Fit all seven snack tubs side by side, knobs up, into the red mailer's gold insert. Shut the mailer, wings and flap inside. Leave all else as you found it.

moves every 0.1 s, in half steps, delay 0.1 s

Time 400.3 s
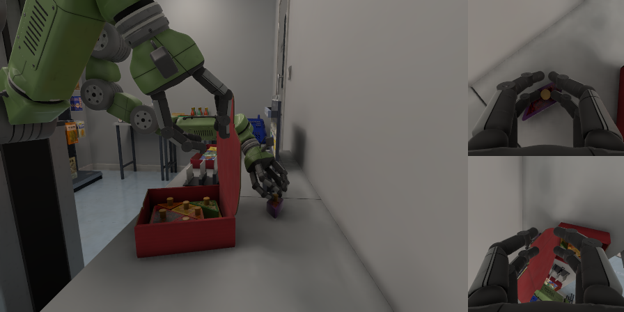C513 R489514346544585530415550483024t518480646i518520647m482520647r482480646e407507356 L530566421544565439419500442011t518514646i518487646m482483646r482517646e426518466

hold
Lr500501500
hold
L498492500t500499500i500501500
L498478500
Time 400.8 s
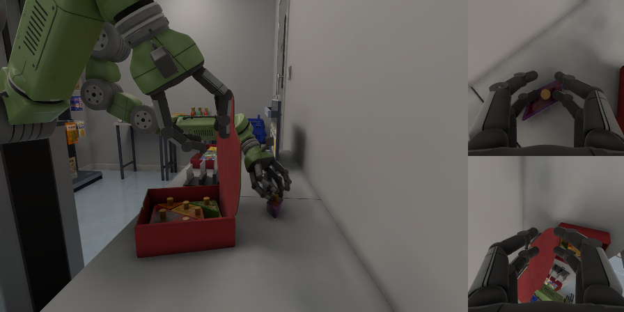C513 R489514346544585530415550483024t518480646i518520647m482520647r482480646e407507356 L530566422544565439419500442026t518521646i518479647m482480647r482520647e426518466

L500462502500502498500
L500452502495508497500
L505458503495514497500
L511482504500514498500
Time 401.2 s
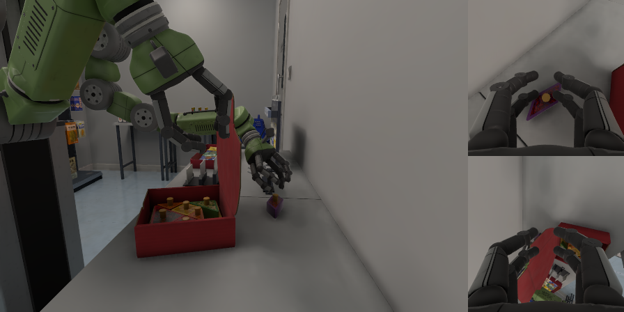C513 R489514346544585530415550483024t518480646i518520647m482520647r482480646e407507356 L531558422543564436417500445024t518520646i518480647m482480647r482520647e426517466

L506502501502512502500
L492514500503510504500
L485510499502508502500
hold
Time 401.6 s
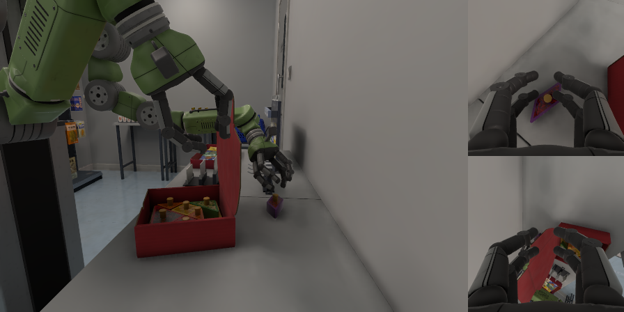C513 R490514346544585530415550483024t518480646i518520647m482520647r482480646e407507356 L531559422537565433412500452024t518520646i518480647m482480647r482520647e431515467

L496500499
hold
hold
hold
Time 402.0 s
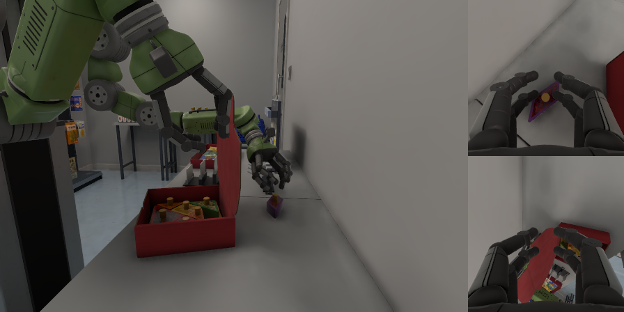C513 R489514346544585530415550483024t518480646i518520647m482520647r482480646e407507356 L530559421536565433412500453024t518520646i518480647m482480647r482520647e430515467

L498514500
L496528503
L496532503
L498526500
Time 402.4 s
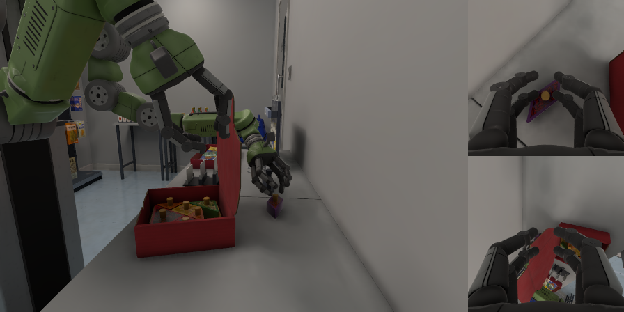C513 R489514346544585530415550483024t518480646i518520647m482520647r482480646e407507356 L530563422536565433412500453024t518520646i518480647m482480647r482520647e430516467

L498518500502500500500
hold
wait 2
Lt500496500i500506500m500505500r500495500
hold
